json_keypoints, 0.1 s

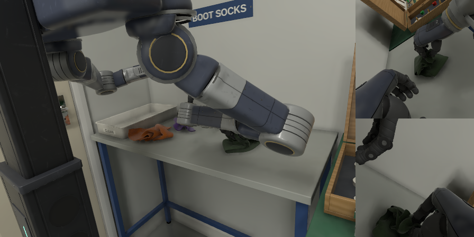R 487 -129 57, 47 -15 -87, 82 -28 49, 1, tips 10 35 124, 17 50 125, 4 53 127, -13 47 122, -28 49 109. L 512 35 113, 0 0 -100, -26 96 0, 44, tips 15 -17 125, 21 -76 126, 4 -77 126, -12 -77 122, -27 -79 109. Base. Camera -247 -522 384, 71 64 -29, 64 -76 -11
{"right": {"points": [430.8, -111.0, 161.4, 478.0, -126.5, 51.6, 495.6, -132.5, 62.2], "thumb": [10.2, 34.7, 124.3], "index": [17.2, 49.5, 125.1], "middle": [3.8, 52.7, 126.6], "ring": [-12.7, 47.1, 121.8], "little": [-27.8, 49.2, 109.3]}, "left": {"points": [511.6, 35.3, 232.9, 503.2, 66.2, 112.9, 520.2, 4.1, 113.0], "thumb": [15.1, -17.1, 124.6], "index": [21.0, -76.4, 125.6], "middle": [4.0, -76.6, 125.5], "ring": [-12.4, -77.0, 121.5], "little": [-27.4, -79.0, 109.4]}, "base": [0.0, 0.0, 0.000]}

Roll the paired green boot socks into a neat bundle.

{"right": {"points": [427.3, -109.9, 148.4, 475.6, -126.5, 39.4, 492.0, -132.2, 49.3], "thumb": [17.4, 56.8, 116.6], "index": [19.7, 35.7, 119.7], "middle": [4.5, 44.6, 122.5], "ring": [-12.7, 47.7, 121.7], "little": [-27.8, 49.5, 109.3]}, "left": {"points": [511.6, 35.0, 232.9, 503.2, 66.0, 112.8, 520.3, 3.8, 112.9], "thumb": [15.0, -17.2, 124.6], "index": [21.1, -77.0, 125.5], "ring": [-12.2, -76.4, 121.4], "little": [-27.2, -78.5, 109.2]}, "base": [-0.2, 0.0, 0.000]}
